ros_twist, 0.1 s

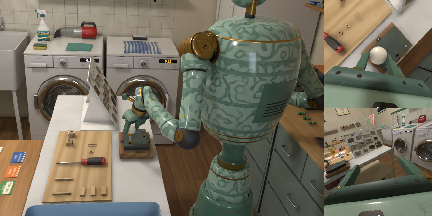R 332 -237 196, 80 58 -14, 58 -81 -1, 110. L 289 348 129, 42 3 -91, 10 -99 2, 47. Base. Camera -981 1098 910, 74 -53 -41, -56 -83 6

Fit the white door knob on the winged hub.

right_twist: {linear: {x: 0.000, y: 0.000, z: 0.000}, angular: {x: 0.00, y: 0.00, z: 0.00}}
right_gripper: {position: 0.110}
left_twist: {linear: {x: 0.001, y: 0.000, z: -0.008}, angular: {x: -0.07, y: 0.07, z: -0.05}}
left_gripper: {position: 0.040}
cmd_vel: {linear: {x: 0.000, y: 0.000}, angular: {z: 0.00}}
